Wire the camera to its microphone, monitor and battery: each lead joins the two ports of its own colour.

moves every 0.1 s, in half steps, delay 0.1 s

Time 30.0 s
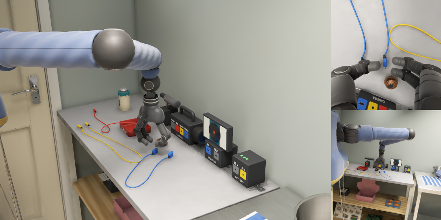C522 R480699647500600500420500560024t500476658i515523660m485523660e458575549

hold
hold
R500512500500482500500t500501500
R503526499500468500500t500502500i500499500m500499500
R503528499501474498500t500501500
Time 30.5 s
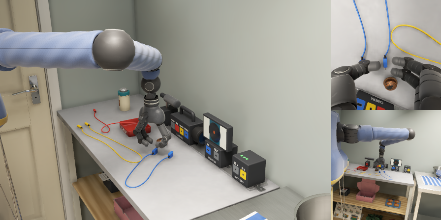C522 R481703647500600500412500548023t500477658i515522660m485523660e459576550

R501520498t500501500
R496514499i500499500m500499500
R496508499500500500500
Rt500501500i500499500m500499500
Rt500504500i500495500m500496500
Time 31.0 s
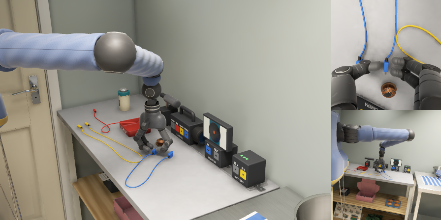C522 R482706647500600500411500546021t500478658i515521660m485521660e459577550

Rm500496500
Rt500504500i500495500m500496500
Rt500503500i500495500m500495500
Rt500503500i500495500
Rt500503500i500495500m500496500
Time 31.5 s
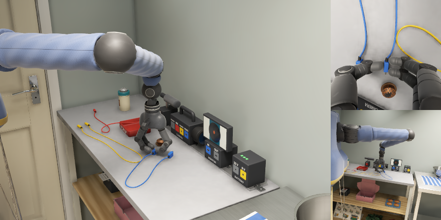C522 R482706646500600500411500546010t500483659i515514660m485515660e459577550

Rt500504500i500495500m500495500
Rt500504500i500495500
Rt500501500i500495500m500499500
Rt500500499i500500499
Rm500499499
